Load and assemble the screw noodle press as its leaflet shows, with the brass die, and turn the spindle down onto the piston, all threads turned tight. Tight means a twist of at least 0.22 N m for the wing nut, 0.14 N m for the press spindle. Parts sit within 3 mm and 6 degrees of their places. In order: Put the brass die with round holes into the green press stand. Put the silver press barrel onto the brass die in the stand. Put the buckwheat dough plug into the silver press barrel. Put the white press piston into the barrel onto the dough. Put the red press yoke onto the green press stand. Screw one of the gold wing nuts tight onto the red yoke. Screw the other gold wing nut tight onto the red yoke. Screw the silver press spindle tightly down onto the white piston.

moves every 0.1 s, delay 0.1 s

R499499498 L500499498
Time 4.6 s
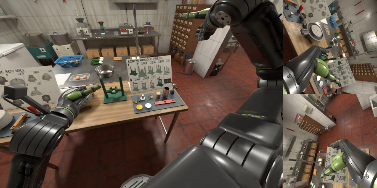C543 R550514375456516588585539535096t515488623i521606624m504606625r487607622l472604602e604545310 L444563328549506587580459457096t515512623i521394624m504394625r487393622l472396602e406610244

B503502496
R500498498 B509508485
B518515470
L495500500 B527522456
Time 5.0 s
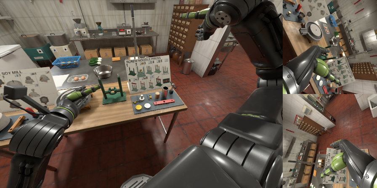C543 R550514375456516588585539535096t515488623i521606624m504606625r487607622l472604602e602544311 L443563327549506587580459457096t515512623i521394624m504394625r487393622l472396602e404610245

B535528445
B542532436
B545534430
B547535427
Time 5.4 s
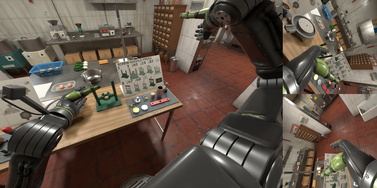C543 R550513375456516588585539535096t515488623i521606624m504606625r487607622l472604602e604544311 L444563328549506587580458457096t515512623i521394624m504394625r487393622l472396602e406610245

B546534428
B543532432
B538529440
B532525450
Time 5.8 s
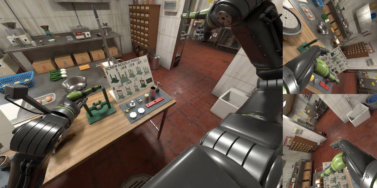C543 R550514376456516588585539535096t515488623i521606624m504606625r487607622l472604602e605545310 L444564328549506587580458457096t515512623i521394624m504394625r487393622l472396602e407610244

B523519462
B514512477
B505504491
hold
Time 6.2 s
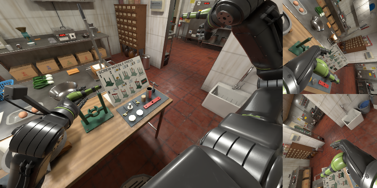C543 R551513375456516588585539535096t515488623i521606624m504606625r487607622l472604602e606545309 L445564327549506587580458457096t515512623i521394624m504394625r487393622l472396602e408610244

hold
hold
hold
hold
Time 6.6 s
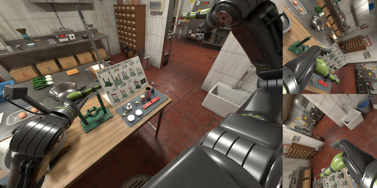C543 R550513375456516588585539535096t515488623i521606624m504606625r487607622l472604602e604545310 L444563328549506587580459457096t515512623i521394624m504394625r487393622l472396602e406610244

hold
hold
hold
hold
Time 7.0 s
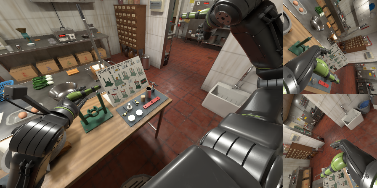C543 R550514375456516588585539535096t515488623i521606624m504606625r487607622l472604602e604545310 L444563328549506587580459457096t515512623i521394624m504394625r487393622l472396602e406610244

hold
Ri499500500m500491500r500498500
Ri497500500m500470494r500475500l501490505
Ri495500500m501447474r501445484l504460505
Ri495500500m502448453r502440459l507437484
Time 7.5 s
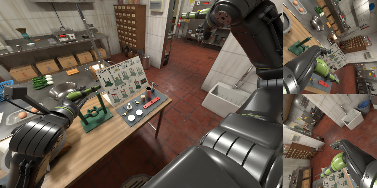C543 R550513375456516588585539535093t515488623i519606624m504587623r487593622l472599605e604545310 L444563328549506587580458457096t515512623i521394624m504394625r487393622l472396602e406610244

Rm502468456r503460446l506447458
Rr501486460l503474456
Rr501498482l501496471
hold
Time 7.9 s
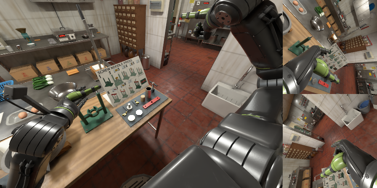C543 R550513375456516588585539535072t515488623i515605624m506544576r490540569l479538567e604545310 L444563328549506587580459457096t515512623i521394624m504394625r487393622l472396602e406610244

Rr500500498
Rr500500499l500500498
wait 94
R499500499500500499500
R499503500499499497500
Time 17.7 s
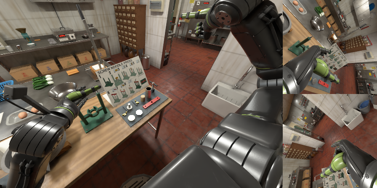C543 R550513375456516588585539535072t515488623i515605624m506543575r490540566l478539560e604545310 L444563328549506587580458457096t515512623i521394624m504394625r487393622l472396602e406610244

R499506501498497495500
R499510502497496493500
R499514502495496491500
R499517503494494489500
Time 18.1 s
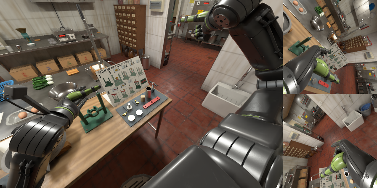C543 R550518377454523586587533537072t515488623i515605624m506543575r490540566l478539560e605546309 L444563328549506587580459457096t515512623i521394624m504394625r487393622l472396602e406610244

R498520504494492488500
R496525505493491487500
R495529504492489485500
R494532504492487483500
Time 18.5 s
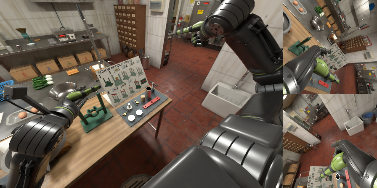C543 R548529379450541577587521545072t515488623i515605624m506543575r490540566l478539560e606551308 L444563328549506587580458457096t515512623i521394624m504394625r487393622l472396602e406610244

R492535503492485483500e503513496
R489538502491484482500e500517500 Le500500501
R486540500491481482500e498521502
R480547499490476479500e496523504
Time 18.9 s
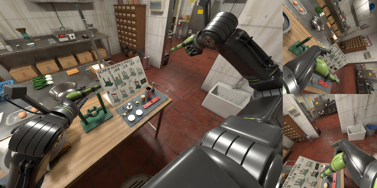C543 R546543380449561561580507560072t515488623i515605624m506543575r490540566l478539560e607556307 L444563328549506587580458457096t515512623i521394624m504394625r487393622l472396602e406610244

R475554497490472478500e496524503
R475549494492473480500e494522504
R474545491493472482500e494521504
R470542489495470483500e492520506
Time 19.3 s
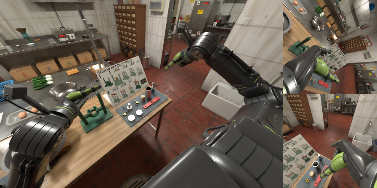C543 R536567378453583531550496586072t515488623i515605624m506543575r490540566l478539560e604566309 L444563328549506587580458457096t515512623i521394624m504394625r487393622l472396602e406610244

R468542486496469484500e490520507
R465539484498468485500e487520509
R464537482499467485500e486519510
R463534479500466486500
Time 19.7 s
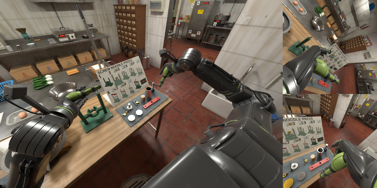C543 R524583373465593509511494599072t515488623i515605624m506543575r490540566l478539560e601572312 L444563328549506587580459457096t515512623i521394624m504394625r487393622l472396602e406610244

R463531478502466488500
R464528477503467489500e487511510
R466525476504467490500e486507511
R467522476505468491500e487508510
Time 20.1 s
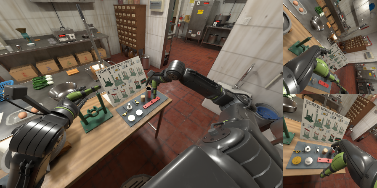C543 R507599362485599497454496589072t515488623i515605624m506543575r490540566l478539560e593579318 L444563328549506587580458457096t515512623i521394624m504394625r487393622l472396602e406610244

R469520476506470492500e486506510
R472517477507472493500e486503510
R475515478506473494500e487503509
R478512479506475495500e488503508
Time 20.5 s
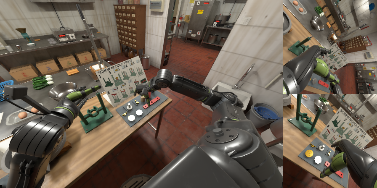C543 R495608353498600502420497560072t515488623i515605624m506543575r490540566l478539560e586581322 L444563328549506587580458457096t515512623i521394624m504394625r487393622l472396602e407610244

R481510481506478496500e488501508
R484509483505481497500e490501507
R486507486505484498500e492499506
R489505488504487498500e493499505
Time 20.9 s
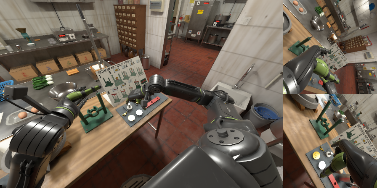C543 R487613346502599511405499531072t515488623i515605624m506543575r490540566l478539560e582581325 L444563328549506587580458457096t515512623i521394624m504394625r487393622l472396602e407610244

R492503490503490498500e493500504
R495503493502493499500e496501502
R497501496e499500501
hold
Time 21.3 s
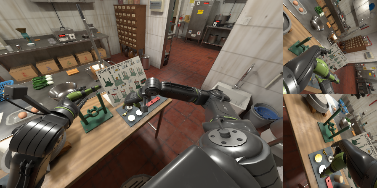C543 R484615343503599515402500518072t515488623i515605624m506543575r490540566l478539560e580581327 L444563328549506587580458457096t515512623i521394624m504394625r487393622l472396602e407610244

R500498498500500500500
R500499498
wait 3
R499498498
hold
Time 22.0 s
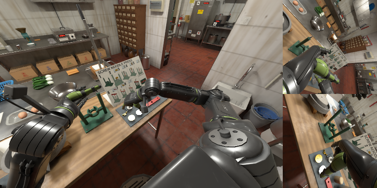C543 R484615342503599515402500518072t515488623i515605624m506543575r490540566l478539560e580581327 L444563328549506587580458457096t515512623i521394624m504394625r487393622l472396602e407610245

R500498498
hold
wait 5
R498502500t500508502i500486502 L493501501499500500500
R497506501t500512502i500483502 L484503504497500500500
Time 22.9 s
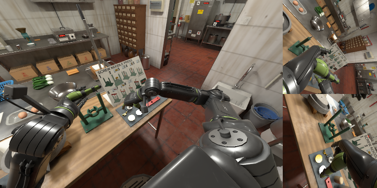C543 R484615342503599515402500518072t515488623i515605624m506543575r490540566l478539560e580582327 L444563328550506587580458457096t515512623i521394624m504394625r487393622l472396602e406610244

R495511503t500512501i500484501 L471507506495499500500
R493515506t500511500i500496500 L460509507494498501500
R492518507t500509500i500497500 L453510503493499501500e476490481
R492519506i500491500m500500499r500500499l500501499 L450510498492499501500
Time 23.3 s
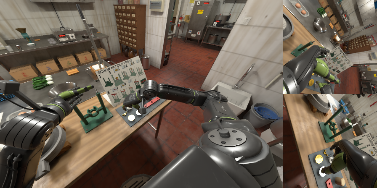C543 R482621345503599515402500518049t515503625i515589626m506543575r490540566l478539560e578585326 L430567331548513587581456462096t515512623i521394624m504394625r487393622l472396602e399607238

R493518505t500503500i500498500r500501500l501500500 L450510491492498501500
R495517504t500509500i500491500m500500499r500500499l501500499 L452511485492498501500
R497515502t500500499i500504500r500500501l501500500 L455510479492499501500
R499514500 L458510475492499501500e480491467
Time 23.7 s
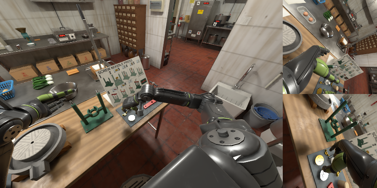C543 R479630347503599515402500518038t515510625i515582626m506544574r490540565l479539559e576588326 L409573327546525585582453469096t515512623i521394624m504394625r487393622l472396602e390604227

R500512500m500500501 L461510470493499501500e482491463
R500511499 L464511465493498501500e486492460
R500508499 L468511460492498501500
R500505499 L473511457492499501500
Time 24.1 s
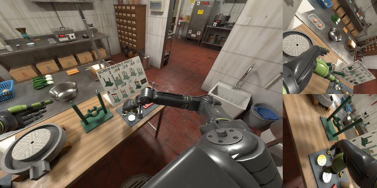C543 R479635348503599515402500518043t515507624i515586626m506543575r490540566l479539559e576590325 L393578313544535583584451476096t515512623i521394624m504394625r487393622l472396602e383600209

R500502499 L479511456492499501500
L485510458492499501500
L491507468494499501500
L495505479496499500500
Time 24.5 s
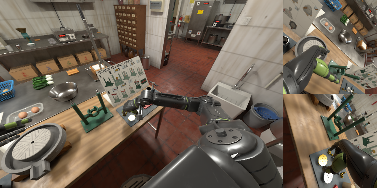C543 R479636348503599515402500518043t515507624i515586626m506543575r490540566l479539559e576591325 L384584295542545579585450483096t515512623i521394624m504394625r487393622l472396602e382596192

L499502490498500500500
L500500497
hold
hold
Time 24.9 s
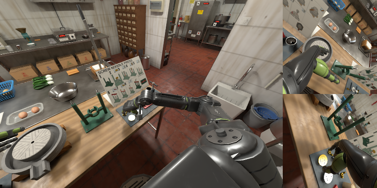C543 R479636348503599515402500518043t515507624i515586626m506543575r490540566l479539559e576591325 L383585292542547578585449485096t515512623i521394624m504394625r487393622l472396602e382596189

hold
hold
R502499500 L501498498
hold
hold
L501499499
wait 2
R502505501
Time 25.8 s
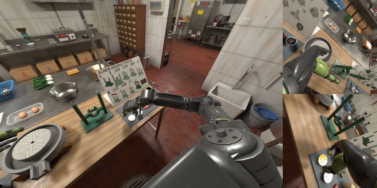C543 R479636348503599515402500518043t515507624i515586626m506543575r490540566l479539559e576591325 L384585291542547578585449485096t515512623i521394624m504394625r487393622l472396602e382595189

R502512502501501500500
R502518503
R502520502
R502518501
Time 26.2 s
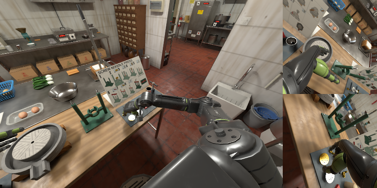C543 R480641349503599516402500519043t515507624i515586626m506543575r490540566l479539559e576592324 L384585291542547578585449485096t515512623i521394624m504394625r487393622l472396602e382595189

R501513500
hold
R501501499
hold
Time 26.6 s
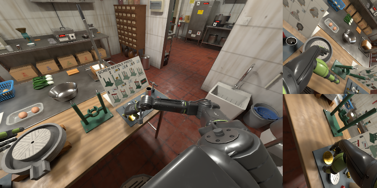C543 R480647350503599516402500519043t515507624i515586626m506543575r490540566l479539559e576594323 L384585291542547578585449485096t515512623i521394624m504394625r487393622l472396602e382595189

hold
Rt500507501i500496500
R500499500500501501500
Rt500506500
R501499499500500500500t500503500i500496500
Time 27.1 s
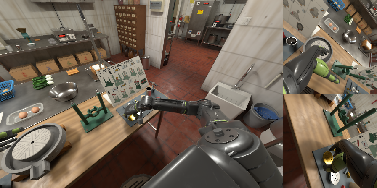C543 R480647350503599516402499520035t515513625i515583626m506543575r490540566l479539559e576594323 L384585291542547578585449485096t515512623i521394624m504394625r487393622l472396602e382595189

Rt500502500i500496500
Rt500503500i500496500
Rt500503500i500495500
Rt500499500i500495500
Ri500494500
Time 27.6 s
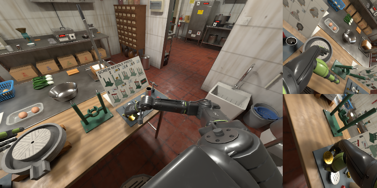C543 R480647349503599516402500519031t515515625i515578626m506543575r490540566l479539559e576594323 L384585291542547578585449485096t515512623i521394624m504394625r487393622l472396602e382595189

Rt500504499i500496499m500500499
Rt501513498i501491498m500500497r500500497l500500498
Rt501520497i501486497
Rt501519497i502485497m500500497r500500497l501500497
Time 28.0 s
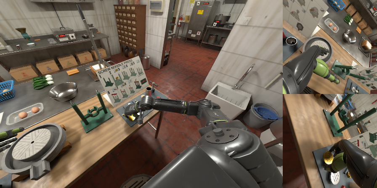C543 R480647349503599516402500519028t515516624i515575625m506544572r490540564l479539558e576594323 L384585291542547578585449485096t515512623i521394624m504394625r487393622l472396602e382595189

Rt501519497i502483497m500500497r500500497l501500497
Rm500500497r500500497
Rm500500497r500500497l500500498
Rm500500497r500500497l500500498
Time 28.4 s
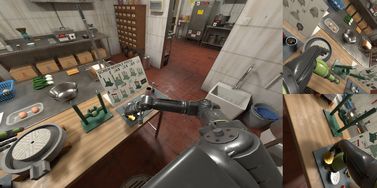C543 R480647349503599516402500519028t515517624i516575625m506544569r490540561l479539555e576594323 L384585291542547578585449485096t515512623i521394624m504394625r487393622l472396602e382595189

R500498500
R500494499m500500497r500501497l500501498
R499488498500501500500
R493479497500504500500m500500497l500501498
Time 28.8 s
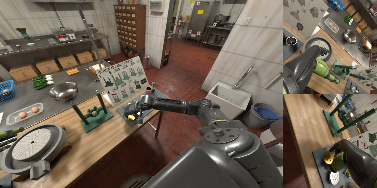C543 R480646349503599516402500519028t515517624i516576625m506544566r491540558l479540553e576594323 L384585291542547578585449485096t515512623i521394624m504394625r487393622l472396602e382595189

R484473494500507500500
R471471489500512500500m500501498r499501499l500501499 L501499499
R461472485500516500500
R457472484501518500500
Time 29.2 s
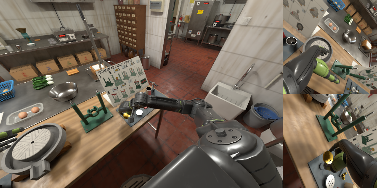C543 R470635346505599515406500533028t515517624i516576625m506544563r490541557l478541551e569596325 L384584291542547578585449485096t515512623i521394624m504394625r487393622l472396602e382595189

R456473484501519500500r500502499
R456473484500519500500
R457474484500519500500
R457475485500518500500
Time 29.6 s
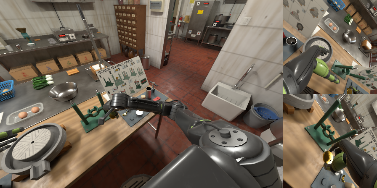C543 R449623339509599513421499561028t515517624i516576625m506545563r490543556l478541551e536601327 L384585291542547578585449485096t515512623i521394624m504394625r487393622l472396602e383595189

R459478489501516499500
R463486498501512500500e452486495
R468494508500508500500
R472502518
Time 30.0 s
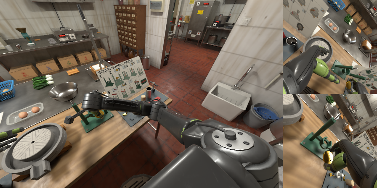C543 R433617338512599511434500575028t515517624i516576625m506545563r490543556l478541551e514596325 L384585291542547578585449485096t515512623i521394624m504394625r487393622l472396602e383595189

R474506523
R475507525
R476507523
R482505517
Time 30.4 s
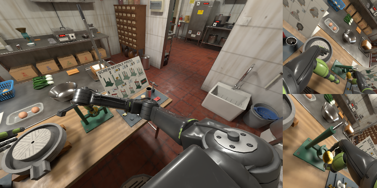C543 R421620348513599510435501576028t515517624i516576625m506545563r490543556l478541551e505592323 L384585291542547578585449485096t515512623i521394624m504394625r487393622l472396602e383595189

R490503511
R496501506
R500499502
R502498500501500501500
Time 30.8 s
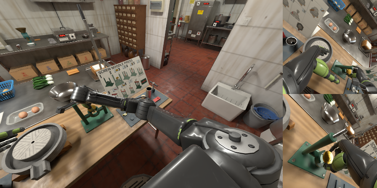C543 R418622351512599511434500575028t515517624i516576625m506545563r490543556l478541551e503591322 L384585291542547578585449485096t515512623i521394624m504394625r487393622l472396602e383595189

hold
hold
R501499499
R501501499
R502503499
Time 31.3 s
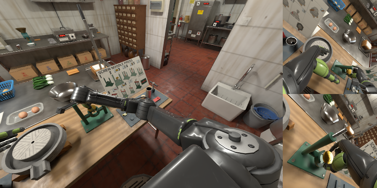C543 R418622351512599511435499576028t515517624i516576625m506545563r490543556l478541551e503591322 L384585291542547578585449485096t515512623i521394624m504394625r487393622l472396602e383595189

R502504499
R502504499
R502505499
R502505500
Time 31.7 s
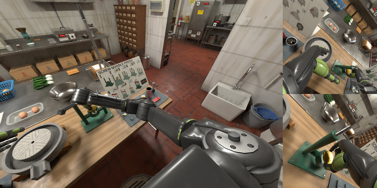C543 R418624350512599511435499576028t515517624i516576625m506545563r490543556l478541551e504592322 L384585291542547578585449485096t515512623i521394624m504394625r487393622l472396602e383595189

R501504500
R501504499
R501504499
R502504500
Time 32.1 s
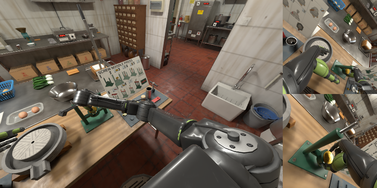C543 R418627350512599511434499576028t515517624i516576625m506545563r490543556l478541551e504593321 L384585291542547578585449485096t515512623i521394624m504394625r487393622l472396602e383595189

R502504500
R501505499
R501504499
R501504499t503518497l500501500
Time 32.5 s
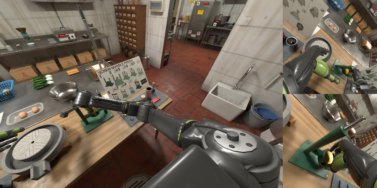C543 R418629351512599511435499576028t515517624i515575625m506545563r490543556l478541551e504594321 L384585291542547578585449485096t515512623i521394624m504394625r487393622l472396602e383595189

R501498500
hold
R501499500
hold
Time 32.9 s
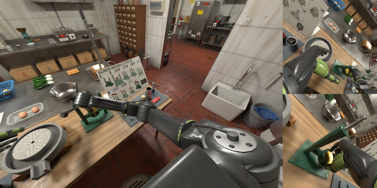C543 R418629351512599511435500576028t516517624i515575625m506545563r490543556l478542551e504594321 L384585291542547578585449485096t515512623i521394624m504394625r487393622l472396602e383595189

hold
hold
R501499499t501509499i501491499
Rt499500500i500499500
Rt500498500i500502500
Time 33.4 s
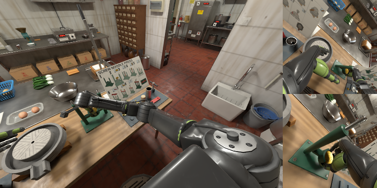C543 R418629351512599511435499576029t516517624i515576625m506545563r490543556l478542551e504594321 L384585291542547578585449485096t515512623i521394624m504394625r487393622l472396602e383595189

R501498499t500496500i500504500
R502494499500500499500t500490500i500510500m500499503r500499502l500499501
R503489498t500489500i500512500m500500506r500497503l501498505
R507482494t500493500i500508500m500500506r500499505l500499503
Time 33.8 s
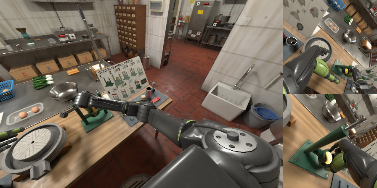C543 R418628350513599511434500576039t515510625i515583626m506544564r490542557l478542552e504594321 L384585291542547578585449485096t515512623i521394624m504394625r487393622l472396602e383595189

R513477488m500500506r500499503l501498505
R522477478m500500505r500500502l500499504
R529481470m500499505r500501504
R533485472500502502500r500500504l501499502
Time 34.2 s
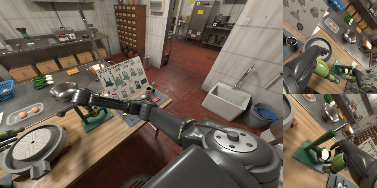C543 R425619343512599512434499576046t516505625i515588626m506544572r490541561l478539557e509595323 L384585291542547578585449484096t515512623i521394624m504394625r487393622l472396602e383595189

R534489481500505504500l501500502e524505508
R534494496501509506500e529500513
R532497509502512509500r500499501e531503510
R532499516501514511500r500499501
